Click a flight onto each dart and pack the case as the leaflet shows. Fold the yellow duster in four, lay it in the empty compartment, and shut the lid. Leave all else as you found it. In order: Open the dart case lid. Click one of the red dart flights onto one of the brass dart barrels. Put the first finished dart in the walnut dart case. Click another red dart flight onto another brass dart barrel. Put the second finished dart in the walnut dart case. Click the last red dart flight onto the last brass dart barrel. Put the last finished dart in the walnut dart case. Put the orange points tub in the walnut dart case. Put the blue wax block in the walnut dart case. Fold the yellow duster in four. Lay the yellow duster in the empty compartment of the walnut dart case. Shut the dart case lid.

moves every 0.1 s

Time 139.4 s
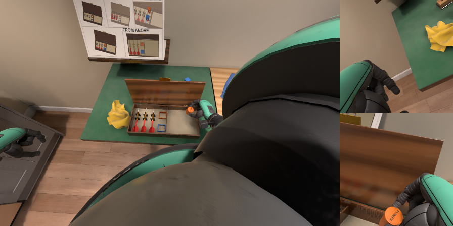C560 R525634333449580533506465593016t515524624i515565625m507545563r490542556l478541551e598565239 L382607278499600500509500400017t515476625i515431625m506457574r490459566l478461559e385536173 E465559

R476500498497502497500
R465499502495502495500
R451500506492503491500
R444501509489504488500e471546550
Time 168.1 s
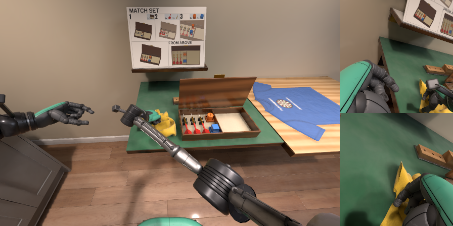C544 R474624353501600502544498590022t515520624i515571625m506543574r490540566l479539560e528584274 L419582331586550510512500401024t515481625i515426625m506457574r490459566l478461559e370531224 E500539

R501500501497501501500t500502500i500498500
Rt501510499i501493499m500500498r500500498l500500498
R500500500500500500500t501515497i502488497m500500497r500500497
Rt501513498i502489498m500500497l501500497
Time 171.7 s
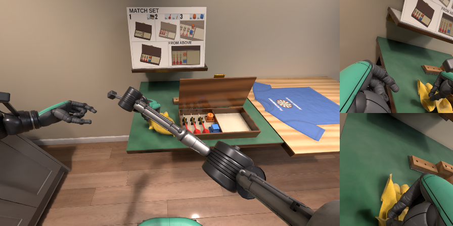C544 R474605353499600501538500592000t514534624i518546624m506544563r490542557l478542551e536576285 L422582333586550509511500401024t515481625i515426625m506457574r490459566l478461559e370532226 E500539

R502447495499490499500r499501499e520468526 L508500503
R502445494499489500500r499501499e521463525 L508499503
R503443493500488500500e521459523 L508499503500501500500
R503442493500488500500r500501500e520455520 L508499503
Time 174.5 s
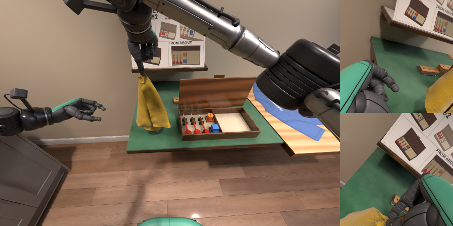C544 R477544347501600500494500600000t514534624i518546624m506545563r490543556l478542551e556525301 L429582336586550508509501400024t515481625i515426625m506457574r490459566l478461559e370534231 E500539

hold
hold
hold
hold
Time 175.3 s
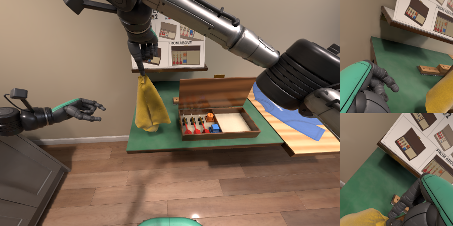C544 R477544347501600500494500600000t514534624i518546624m506545563r490543556l478542551e556525301 L429582336586550508509501400024t515481625i515426625m506457574r490459566l478461559e370534231 E500539

hold
hold
hold
hold
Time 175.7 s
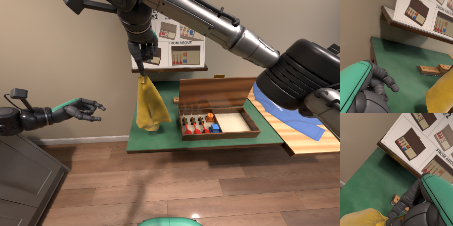C544 R477544347501600500494500600000t514534624i518546624m506545563r490543556l478542551e556525301 L429582336586550508509501400024t515481625i515426625m506457574r490459566l478461559e370534231 E500539

hold
hold
hold
hold
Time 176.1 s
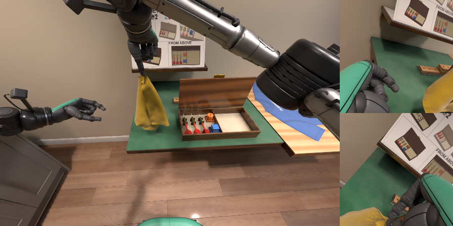C544 R477544347501600500494500600000t514534624i518546624m506545563r490543556l478542551e556525301 L429582336586550508509501400024t515481625i515426625m506457574r490459566l478461559e370534231 E500539

hold
hold
hold
hold
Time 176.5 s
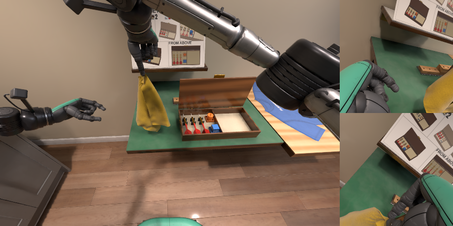C544 R477544347501600500494500600000t514534624i518546624m506545563r490543556l478542551e556525301 L429582336586550508509501400024t515481625i515426625m506457574r490459566l478461559e370534231 E500539

hold
hold
hold
hold
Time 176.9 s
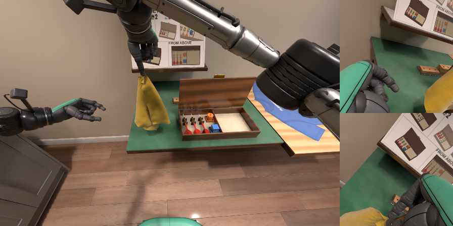C544 R477544347501600500494500600000t514534624i518546624m506545563r490543556l478542551e556525301 L429582336586550508509501400024t515481625i515426625m506457574r490459566l478461559e370534231 E500539

hold
hold
hold
hold
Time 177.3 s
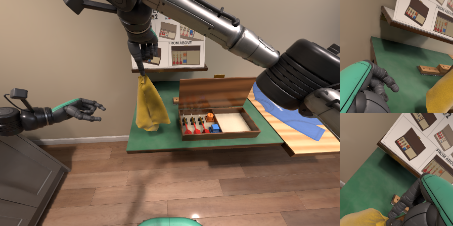C544 R477544347501600500494500600000t514534624i518546624m506545563r490543556l478542551e556525301 L429582336586550508509501400024t515481625i515426625m506457574r490459566l478461559e370534231 E500539

hold
hold
hold
hold
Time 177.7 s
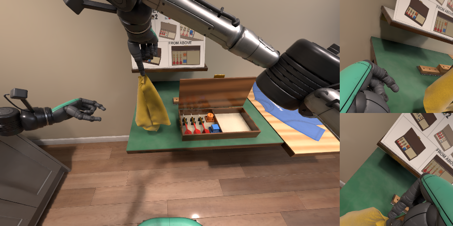C544 R477544347501600500494500600000t514534624i518546624m506545563r490543556l478542551e556525301 L429582336586550508509501400024t515481625i515426625m506457574r490459566l478461559e370534231 E500539

hold
hold
hold
hold
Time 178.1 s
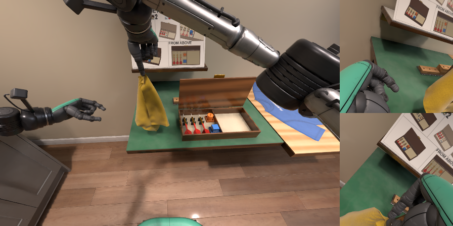C544 R477544347501600500494500600000t514534624i518546624m506545563r490543556l478542551e556525301 L429582336586550508509501400024t515481625i515426625m506457574r490459566l478461559e370534231 E500539

hold
hold
hold
hold
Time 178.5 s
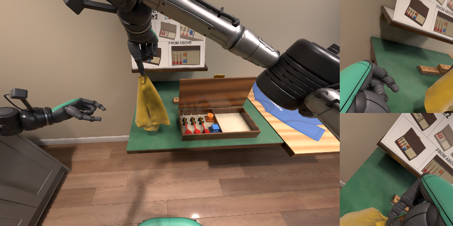C544 R477544347501600500494500600000t514534624i518546624m506545563r490543556l478542551e556525301 L429582336586550508509501400024t515481625i515426625m506457574r490459566l478461559e370534231 E500539

hold
hold
hold
hold
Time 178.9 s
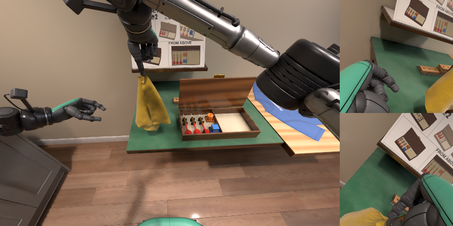C544 R477544347501600500494500600000t514534624i518546624m506545563r490543556l478542551e556525301 L429582336586550508509501400024t515481625i515426625m506457574r490459566l478461559e370534231 E500539

hold
hold
hold
hold
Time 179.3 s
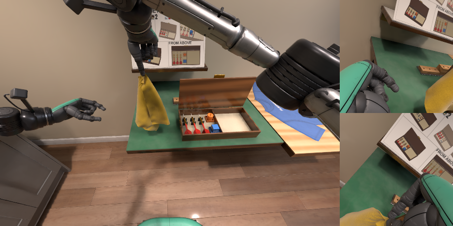C544 R477544347501600500494500600000t514534624i518546624m506545563r490543556l478542551e556525301 L429582336586550508509501400024t515481625i515426625m506457574r490459566l478461559e370534231 E500539

hold
hold
hold
hold
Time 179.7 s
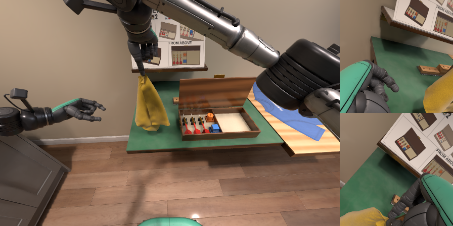C544 R477544347501600500494500600000t514534624i518546624m506545563r490543556l478542551e556525301 L429582336586550508509501400024t515481625i515426625m506457574r490459566l478461559e370534231 E500539

hold
R500500499500499500500 Lt500498500
R500500498500494500500 L502500501500501500500t500495499i500502500
R501501496500487500500 L505501501500502500500t501488498i501510499m500500498r500500498l501500499
R501502495500481500500 L506501502500502500500t500497500i500502500m500500501r500501500l501500500
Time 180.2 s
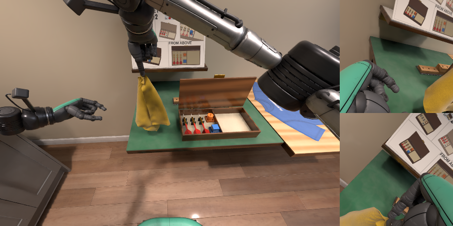C544 R477544346501600500485500599000t514534624i518546624m506545563r490543556l478542551e558526301 L430582336586550507508500400017t516475624i516429625m506457573r490459566l478461559e370535232 E500539

R501502495500477500500 L507502502500502500500t499504500m500500501
R501501494500476500500 L508502503500503500500t499506501r500500501l500500501
R501502493500476500500 L508502503500503500500
R501501494500476500500 L508502503500503500500
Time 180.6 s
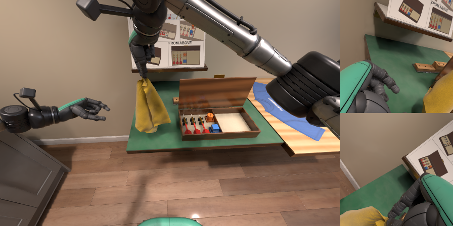C544 R477545343501600500452500588000t513534624i518546624m506545563r490543556l478542551e564530300 L433583338587550503504500400021t515478624i515428625m506457574r490460566l479461559e370536235 E500539

R501502494499476500500 L509503503500504500500
R500501494499476500500 L510503504500504500500
R500502494500476500500 L511503504500504500500
R501501494500476500500e505505499 L511503504500505500500
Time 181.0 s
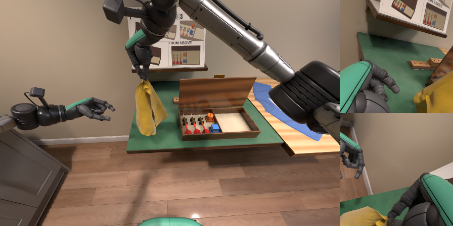C544 R477545341500600500424500565000t513535624i518546624m506545563r490543556l478542551e567534300 L437585339587550498498500400021t515479624i515428625m506457574r490460566l479461560e371538239 E500539

R501501494500476500500e504505499 L512503504500505500500
R500500494500476500500t505523492i504481490e500505500 L514504505500505500500
R501501494500476500500 L514504505500505500500
R501500494500476500500 L514504505500506500500
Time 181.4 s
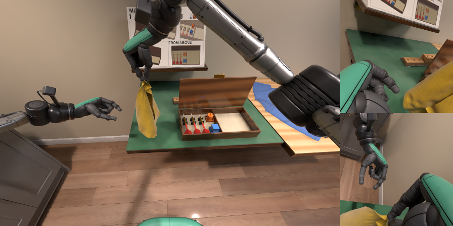C544 R477546338500600500406500534000t511538624i518543623m506545563r490543556l478542551e567536300 L443586341586550491490500401021t515479624i515428625m506457574r490460566l479461560e372541245 E500539

R500500494499476500500t506521492 L513504505500505500500
R500500494499476499500 L514504505500505500500
R501500495500477499500 L514504505500505501500
R501500495500478500500i503486492 L514504505500506501500
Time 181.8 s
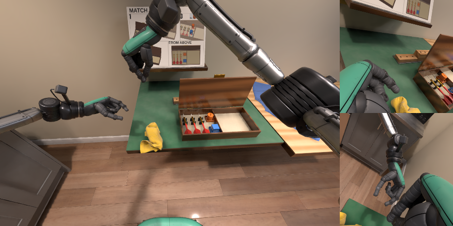C544 R477546336500600500400500499000t508542622i519540622m506545563r490543556l478542551e563537300 L449588343585550484482500402021t515479624i515428625m506457574r490460566l479461560e374544251 E500539

R501501495500479500500t509514495i502491495 L514504505500506500500
R500500495500481500500 L513504505501505500500
R500500495500482500500 L512504504500504500500
R500501495500483499500t508511497i501494497m500500499r500501499 L511503504500504500500e507510510
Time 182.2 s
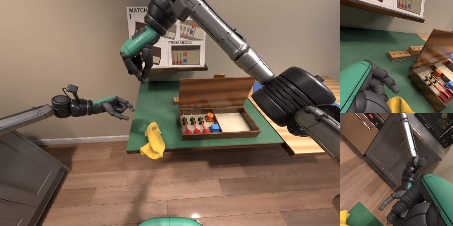C544 R478546334500600500405500470000t508543622i518541622m506545563r490543556l478542551e558537301 L454590345584550478474500403021t515479624i515428625m506457574r490460566l479461560e377547257 E500539

R500502496500483499500t507502500i501502501m500501497r500501498l500501498e492491501 L511503503500504500500e507511509
R502504500500484500500t506497501i500506502m500501500r500500499l501500500e495487501 L510503503500504500500
R504506505500485500500i499506502m500499504r500498503l501499503e495488500 L510503503500504500500
R507506513500491500500t505498501i500504502m500498506r500498505l501498504e495488500 L508502504500503500500
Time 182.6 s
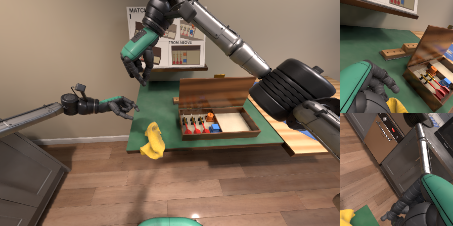C544 R478548334500600500415500448000t509541622i519544623m506545563r490543556l478542551e555533301 L459592346582550473468500405021t515479624i515428625m506457574r490460566l479461560e380550261 E500539

R509508520500496500500e494492500 L508502503500503500500
R510508523t505499500m500500503l500499502 L507501502
R509508523r500500501 L507502502500502500500
R508507522i500504501m500500501 L505502502500502500500
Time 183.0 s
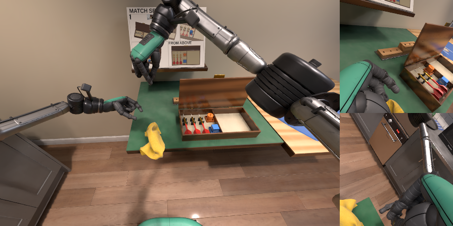C544 R482552343500600500417499445000t509541622i519544623m506544568r490542560l478540554e552530301 L462593347581550469465500406021t515479624i515428625m506457574r490460566l479461560e382552264 E500539

R507506519 L504501502500502500500
R504504511t504499501
L501500500
hold
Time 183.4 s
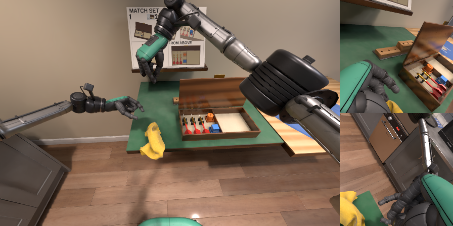C544 R484554348500600500417499445000t509541622i519545623m506544568r490542560l478540555e549529301 L463593348581550468463500407021t515479624i515428625m506457574r490460566l479461560e383552265 E500539

R500499499t504494502i500508503m500499506r500499506l501499505
R500501500500502499500t503492502i500513504m500500506r500499503l500499503 L499499500
R499511500500509500500t503488501i500518502m500500505r500500502l500500502 L496497501500499500500
R499522501500516500500t501487500i499518500r500500502l500500502 L492494503500498500500
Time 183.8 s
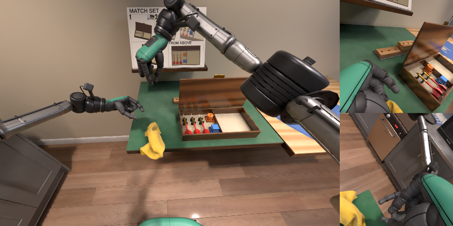C544 R484555348500600500414500450003t512533624i519558627m506544574r490541564l478539558e551531301 L462593348581550468464500407021t515479624i515428625m506457574r490460566l479461560e383552265 E500539

R500530502500522500500t501491500i498512499 L488490504500497500500
R499533501500526501500e534524497 L484487505500496500500
R498535500500527501500t501499501i498501500 L479486503500493500500
R498535500500527501500t501500500i498500500 L475486499500491500500
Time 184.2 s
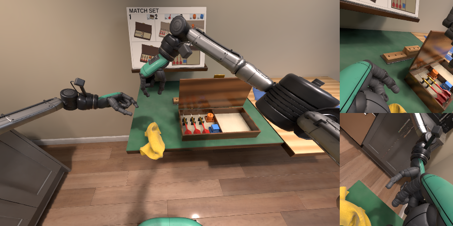C544 R483567349501600500402500478018t513524624i518570626m506544574r490541566l478539560e564541300 L457589350582550472468500405021t515479624i515428625m506457574r490460566l479461560e380549262 E500539

R498536501500527501500 L473489493500490500500
R498536501501528501500t501501500i499499500 L473492488500490500500
R498535501501528501500 L474495484500489500500
R499535501500527501500e514511494 L475496483500489500500
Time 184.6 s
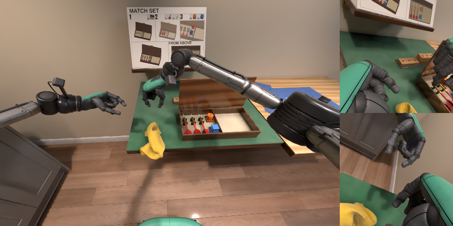C544 R483585349500600500403500524017t514525624i516569626m506544574r490541566l478539560e573549297 L444584346586550487486500401021t515479624i515428625m506457574r490460566l479461560e374544250 E500539

R499536501500527500500e510509495 L476496483500489500500
R498536501500527500500e505511496 L477496483500490500500
R498536501500527501500e501513496 L479497485500491500500
R498534502500527501500 L481497487500492499500
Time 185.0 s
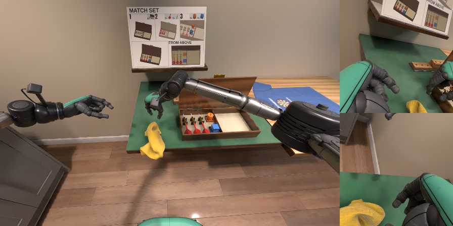C544 R482601350500600500420500560016t514525624i516569626m506544574r490541566l478539560e575554295 L434583339586550501501500400021t515479624i515428625m506457574r490460566l479461560e370537237 E500539

R498530502500525500500 L485498489500493499500
R498525501500520500500 L489499492500495500500
R499515501500512500500 L494499496
hold
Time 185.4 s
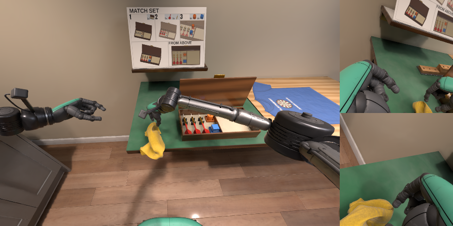C544 R481611351500600500441500580016t514525624i516569626m506544574r490541566l478539560e573559294 L429582336586550508509500400021t515479624i515428625m506457574r490460566l479461560e370534231 E500539

L500499500500500500500
hold
hold
hold
R501509500500501500500t501501500i500497499
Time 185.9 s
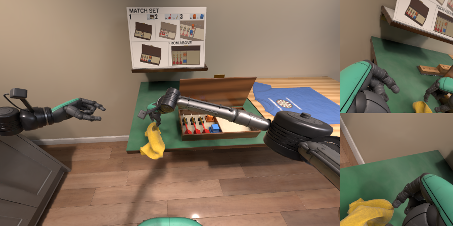C544 R481612351500600500441501581016t514525624i516569626m506544574r490541566l478539560e572559294 L429582336586550508509500400021t515479624i515428625m506457574r490460566l479461560e370534231 E500539

R502519501500502500500t501508499i500490498m500500498r500500499l501500499
R502524502500502500500t501502500i500497499m499500500r500499500l501500500
R502521502500502500500t501508498i501492498m500500499r500500499l500500498
R502512500t500498501i500504501m500500501r500500501l500500501
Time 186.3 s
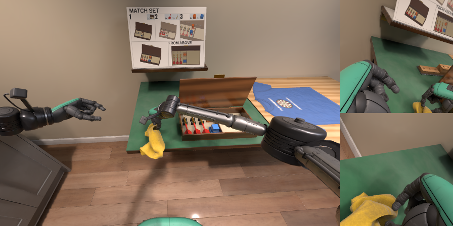C544 R482620351501600499443501582008t515530624i516562624m506543574r490540565l479539559e571563293 L429582336586550508509500400021t515479624i515428625m506457574r490460566l479461560e370534231 E500539

R501504500i499504501l500500501
Rl500500501
hold
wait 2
R500501500
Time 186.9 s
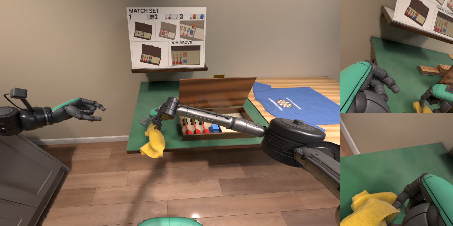C544 R482621351501600499444501583012t515528625i515565625m506544574r490540566l478539560e572564292 L429582336586550508509500400021t515479624i515428625m506457574r490460566l479461560e370534231 E500539

R500503500
R500505499
R500505499
R500505500
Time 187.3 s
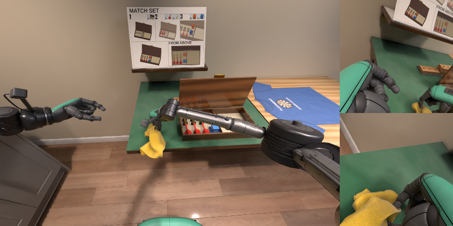C544 R482623351500600500444501583012t515528625i515565625m506544574r490540566l478539560e571564292 L429582336586550508509500400021t515479624i515428625m506457574r490460566l479461560e370534231 E500539

R500505500
R500505500
R500500500i500501501
Ri500502501
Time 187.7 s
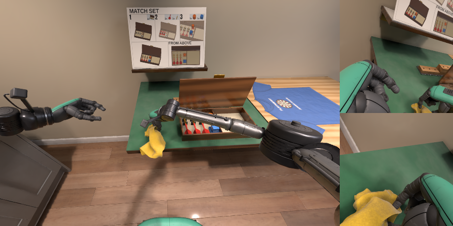C544 R482624351501600500444501583012t515528625i515566626m506544574r490540566l478539560e571565292 L429582336586550508509500400021t515479624i515428625m506457574r490460566l479461560e370534231 E500539

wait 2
Ri499501500
hold
Rt500505500i500495500
Rt500506500i501494500
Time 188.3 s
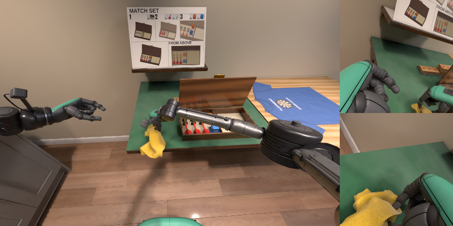C544 R482624351500600500444501583010t515529625i515564626m506544574r490540566l478539560e571565292 L429582336586550508509500400021t515479624i515428625m506457574r490460566l479461560e370534231 E500539

R501502500t500507500i501493500
Rt500507499i501493499
Rt500507499i501493499
R500502500t500507499i501493499
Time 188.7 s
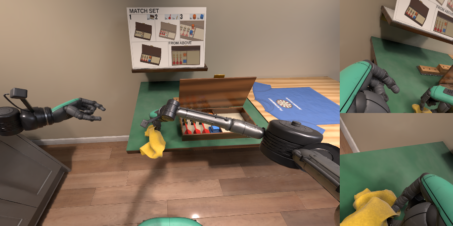C544 R482624351500600500444501583000t515535625i516557626m506544574r490540566l478539560e571565292 L429582336586550508509500400021t515479624i515428625m506457574r490460566l479461560e370534231 E500539

Ri500495500
Rt500506500i500495500
R500502500t500506499i501494499
Rt500504499i501493498
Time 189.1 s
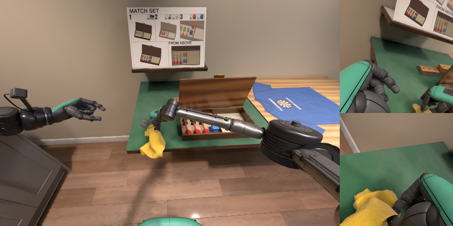C544 R482624351500600500444501583000t515537626i516554626m506544574r490540566l478539560e571565292 L429582336586550508509500400021t515479624i515428625m506457574r490460566l479461560e370534231 E500539

Rt501506498i501495499
Rt502515496i502488496m500500498r500500498l501500498
Rt502523492i503481492m500500497r500500497l501500497
Rt503526490i504477490m500500497r500500497
Rm500500497r500500497l501500497
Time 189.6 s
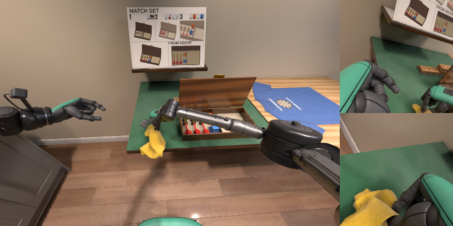C544 R482624351500600500444501583000t515538625i518551626m506544571r490540564l479539557e571565292 L429582336586550508509500400021t515479624i515428625m506457574r490460566l479461560e370534231 E500539

Ri503477489m500500497r500500497
Rt503526489m500500497r500500497l501500498
Rm500500497r500500497l500500498
Rm500500497l500500498
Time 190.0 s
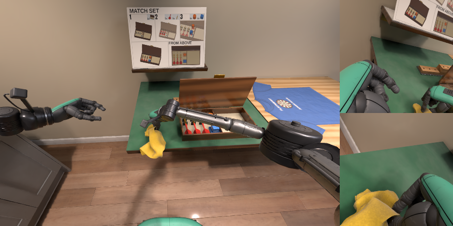C544 R482624351500600500444501583000t514539625i517551626m506544568r490540560l479539555e571565292 L429582336586550508509500400021t515479624i515428625m506457574r490460566l479461560e370534231 E500539

R500497500500499500500m500500497r500501497l500501498
R501488500500497500500m500500497l500501498
R501476500501494500500
R501464500501491500500m500501498r499501499l500501499
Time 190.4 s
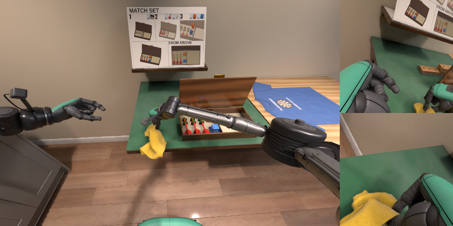C544 R482619351500600500440500580000t514539625i517551626m506544564r491541557l479540552e572563292 L429582336586550508509500400021t515479624i515428625m506457574r490460566l479461560e370534231 E500539

R501456500500488500500r499501499
R499453499500485500500m500501499l500501499
R499452498500482500500r500501499l500501499
R498453497500479500500
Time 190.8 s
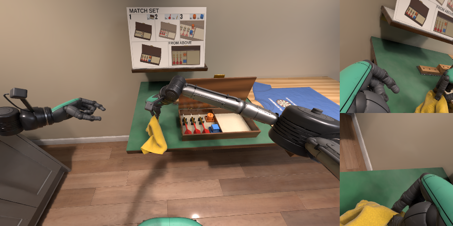C544 R482599351500600501424500565000t514539625i517551626m506545563r490542556l478541551e575555295 L429582336586550508509500400021t515479624i515428625m506457574r490460566l479461560e370534231 E500539

R497454497500477499500r500501499e497478507
R496456496500477500500e494479507
R496456496500477500500
R496457496500476499500
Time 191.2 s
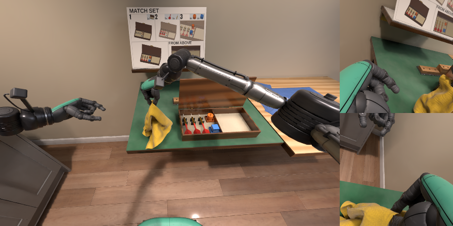C544 R480580349500600501407500536000t513539625i517551626m506545563r490543556l478542551e573546297 L429582336586550508509500400021t515479624i515428625m506457574r490460566l479461560e370534231 E500539

R496457496500476499500
R497457497500476500500
R497457497499476500500
R496458497500476499500
